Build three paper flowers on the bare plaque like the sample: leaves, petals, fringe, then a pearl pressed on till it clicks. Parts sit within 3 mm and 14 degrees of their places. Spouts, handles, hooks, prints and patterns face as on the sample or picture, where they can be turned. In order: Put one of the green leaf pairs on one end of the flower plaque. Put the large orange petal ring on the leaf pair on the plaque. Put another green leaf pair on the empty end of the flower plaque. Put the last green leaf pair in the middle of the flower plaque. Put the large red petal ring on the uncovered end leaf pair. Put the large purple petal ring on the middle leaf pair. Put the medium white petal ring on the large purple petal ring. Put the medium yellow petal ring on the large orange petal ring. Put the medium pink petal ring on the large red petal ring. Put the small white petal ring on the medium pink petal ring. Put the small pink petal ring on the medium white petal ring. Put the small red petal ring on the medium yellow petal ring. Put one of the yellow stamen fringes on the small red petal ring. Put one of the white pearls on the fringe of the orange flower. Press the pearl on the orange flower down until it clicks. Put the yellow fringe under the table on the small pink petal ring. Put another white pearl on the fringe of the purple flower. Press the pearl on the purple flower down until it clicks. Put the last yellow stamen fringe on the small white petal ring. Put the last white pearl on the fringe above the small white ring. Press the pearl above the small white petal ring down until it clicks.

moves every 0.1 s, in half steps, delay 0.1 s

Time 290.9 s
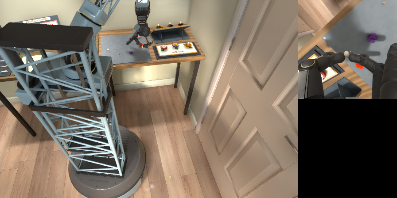C549 R491702557500600500413500550008t500482658i530613666m500513660r470615665e490539488

R625500550502492498500
R625502550502490498500
R625500548500490498500e559564495
R623500548500490498500e555568498
R621502548502492498500e544566505
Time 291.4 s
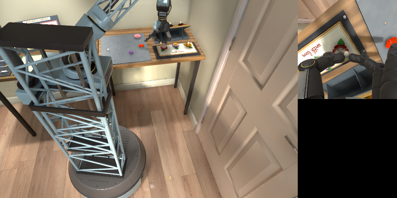C549 R526702571499600499409500542008t500482658i530613666m500513660r470615665e508555486

R608504542502492498500e533562510
R588504536e525554513
R560506525500496498500
R534508516
R513506508
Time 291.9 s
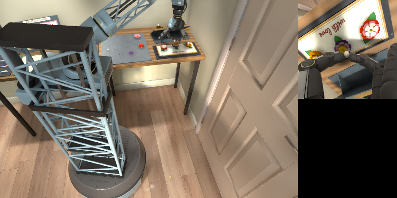C549 R550703580499600499407499536008t500482658i530613666m500513660r470615665e517571488

hold
R498500500
hold
hold
hold
R502502496
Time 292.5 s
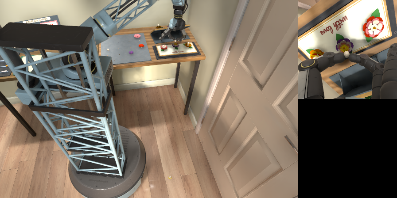C549 R551704580500600500407500536008t500482658i530613666m500513660r470615665e517573489

R505506491
R507510489
R505512493
R502512496
R500512498
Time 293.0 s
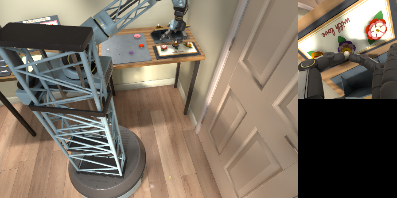C549 R552705579500600500407500536008t500482658i530613666m500513660r470615665e518573488

R500512500
R500512500
R500508500
hold
hold
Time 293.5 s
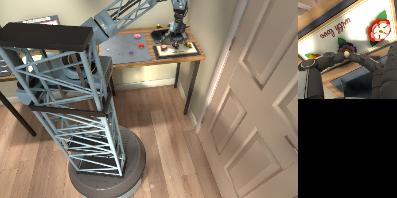C549 R552709578500600500407500536008t500482658i530613666m500513660r470615665e519575488

R498502500i500502499m500499500r500501499
Rt500500501i500501500m500499500r500501500
Rt500499500m500501500
R500498500r500501499
R500490500t500498500m500502500
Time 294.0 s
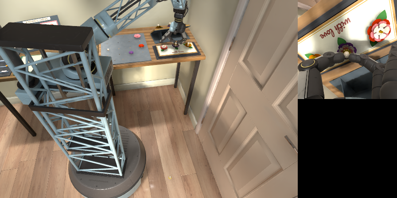C549 R552709578500600500407500536008t500481658i530615666m500513660r470614666e519575488

R500484500t500498500i500502499m500503500
R500486500t500499500i500506495m500503500r500505496
Ri500507494r500507494
Rt500501500i500509493r500508494
Rm500501500r500506495
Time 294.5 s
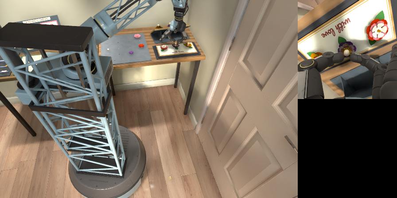C549 R552706578500600500407500536013t500480658i530617663m500516660r470618662e518574488

Rt500503500i500505496m500498500
Rt500505500m500495500
R500498500t500505500
Rt500504500m500495500
Rt500504500m500495500
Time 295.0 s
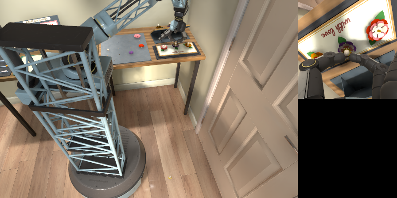C549 R552707578500600500407500536008t500483658i530625657m500514660r470625657e518574488

Rt500504500m500495500
Rt500504500m500496500
R500502500t500504500
Rt500502499m500496498
R500502500i500496503r500497503
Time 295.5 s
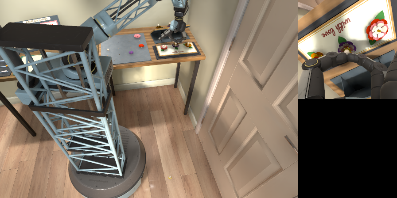C549 R552706578500600500407500536000t500488658i530625657m500509661r470625657e518574488

R498502500i500495505m500495498r500495504
R498504500i500494505r500494505
R500506500i500493506m500496498r500495504
R500510500t500504498i500495504m500492496r500495504
R500516500t500510494m500483489r500494504
